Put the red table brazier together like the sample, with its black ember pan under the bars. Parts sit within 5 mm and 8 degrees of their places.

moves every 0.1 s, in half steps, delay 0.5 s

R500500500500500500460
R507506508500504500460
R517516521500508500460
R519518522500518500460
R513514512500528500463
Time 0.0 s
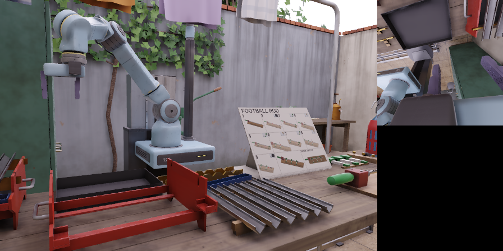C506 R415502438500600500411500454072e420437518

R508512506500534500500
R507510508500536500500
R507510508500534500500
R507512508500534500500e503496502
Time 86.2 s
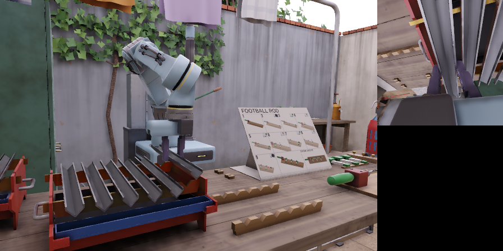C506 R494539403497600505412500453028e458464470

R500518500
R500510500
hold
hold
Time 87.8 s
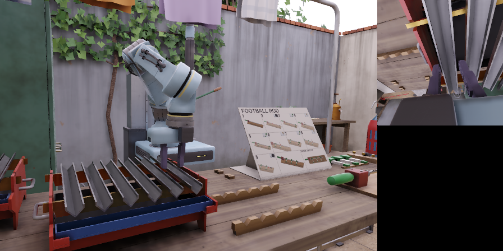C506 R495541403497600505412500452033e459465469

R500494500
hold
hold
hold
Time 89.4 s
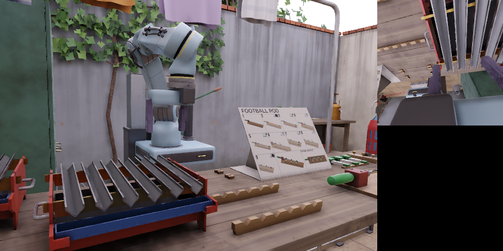C506 R495521403497600505412499452072e461457474

done
